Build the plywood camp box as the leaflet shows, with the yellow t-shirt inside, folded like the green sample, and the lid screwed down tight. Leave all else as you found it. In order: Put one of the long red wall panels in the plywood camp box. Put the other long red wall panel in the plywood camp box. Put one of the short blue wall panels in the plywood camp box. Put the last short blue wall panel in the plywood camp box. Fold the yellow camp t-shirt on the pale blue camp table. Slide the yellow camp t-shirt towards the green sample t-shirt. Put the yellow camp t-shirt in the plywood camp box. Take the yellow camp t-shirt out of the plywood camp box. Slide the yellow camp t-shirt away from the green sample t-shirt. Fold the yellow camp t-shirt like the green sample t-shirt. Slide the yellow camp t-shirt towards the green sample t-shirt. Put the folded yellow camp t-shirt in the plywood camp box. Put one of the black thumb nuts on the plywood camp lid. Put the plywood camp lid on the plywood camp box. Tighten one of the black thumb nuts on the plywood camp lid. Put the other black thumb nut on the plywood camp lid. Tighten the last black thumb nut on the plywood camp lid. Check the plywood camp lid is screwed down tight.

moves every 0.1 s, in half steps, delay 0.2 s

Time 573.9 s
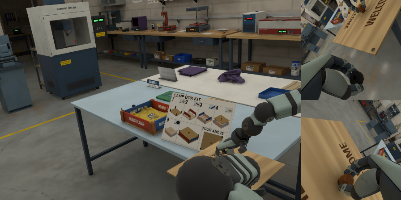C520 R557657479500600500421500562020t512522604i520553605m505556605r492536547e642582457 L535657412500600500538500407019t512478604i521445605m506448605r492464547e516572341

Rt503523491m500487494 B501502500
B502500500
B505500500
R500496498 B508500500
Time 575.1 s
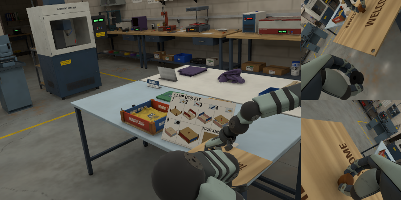C520 R547657486500600500421500561020t513522604i520553605m505556605r492536547e631582462 L525657419500600500538500408019t512478604i521445605m506448605r492464547e505572346

B530501500
B531501500
B534501500
B536501501
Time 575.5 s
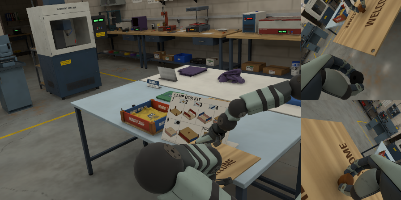C520 R539657495500600500421500561020t513522604i520553605m505556605r492536547e623582471 L517657428500600500538500407020t514479605i519445605m506448605r492464547e497572355

B539501501
B540501501
B542501500
Lt502474491i499518494 B544501500
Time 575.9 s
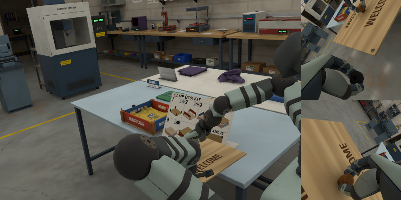C520 R527657507500600500421500561020t513522604i520553605m505556605r492536547e612582482 L505657440500600500538500408020t514479605i519444605m506448605r492464547e486572366

B546501500
B547501501
B548501501
B551501501
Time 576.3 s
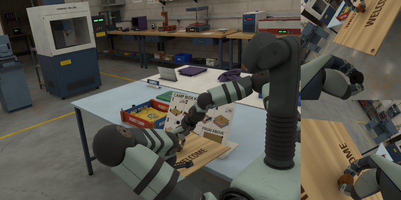C520 R514657521500600500421500561020t513522604i520553605m505556605r492536547e599582496 L492657454500600500538500408019t513478605i520445606m506448605r492464547e473572380

B552501500
B553501500
B554502500
B555502501
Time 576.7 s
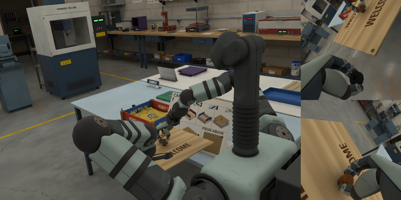C520 R498657537500600500421500561020t513522604i520553605m505556605r492536547e583582512 L476657470500600500538500408019t512478604i521445606m506448606r492464547e458572395

B556501501
B557501501
B559501501
B559502500
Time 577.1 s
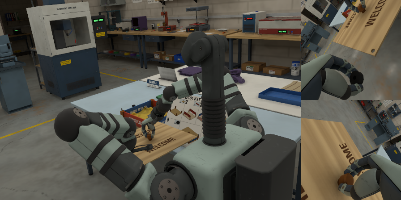C520 R481657554500600500421500561020t513522604i520553605m505556605r492536547e566582529 L459657487500600500539500408019t512478604i521445606m506448606r492464547e442572412

B560502500
Lt504475491i496518493m500508496 B560501501
B560501501
B561501501
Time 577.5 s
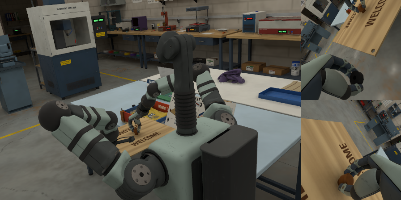C520 R463657573500600500421500561020t513522604i520553605m505556605r492536547e548582547 L441657505500600500539500408019t512478604i521445606m506448606r492464547e423572431

B560502500
B560502501
Lt502475491i499517494m499506498 B561502501
B561501501
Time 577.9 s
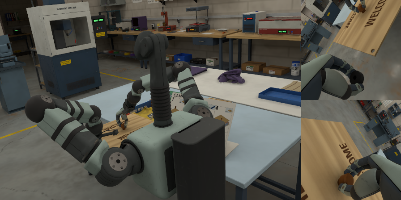C520 R444657592500600500420500561020t513522604i520553605m505556605r492536547e530582566 L423657524500600500539500408020t514479605i518444606m506448605r492464547e405572449

B560501500
Lt501475491m500507497 B560501500
B560502501
B558502501
